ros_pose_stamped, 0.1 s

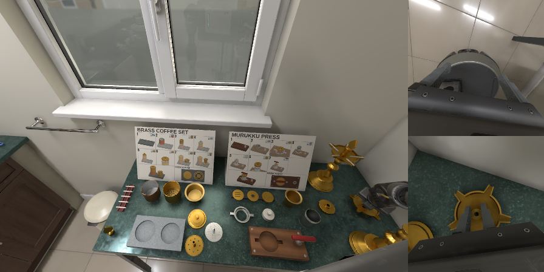R 305 -867 838, 16 -51 -85, -96 -29 0, 22. L 15 312 523, 11 -2 -99, 97 -21 11, 110. Base. Camera 131 -19 1624, 71 -16 -69, -22 -98 0
right_pose: {position: {x: 0.3052, y: -0.8674, z: 0.8380}, orientation: {x: 0.773, y: -0.571, z: 0.222, w: 0.164}}
right_gripper: {position: 0.0220}
left_pose: {position: {x: 0.0149, y: 0.3121, z: 0.5232}, orientation: {x: 0.778, y: 0.626, z: 0.035, w: 0.044}}
left_gripper: {position: 0.1100}
base: {forward: 0.0000, left: 0.0000, turn_left: 0.000}

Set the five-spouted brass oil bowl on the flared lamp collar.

right_pose: {position: {x: 0.3009, y: -0.8598, z: 0.8842}, orientation: {x: 0.769, y: -0.576, z: 0.221, w: 0.165}}
right_gripper: {position: 0.0000}
left_pose: {position: {x: 0.0145, y: 0.3125, z: 0.5232}, orientation: {x: 0.778, y: 0.626, z: 0.035, w: 0.044}}
base: {forward: -0.0001, left: 0.0000, turn_left: 0.000}
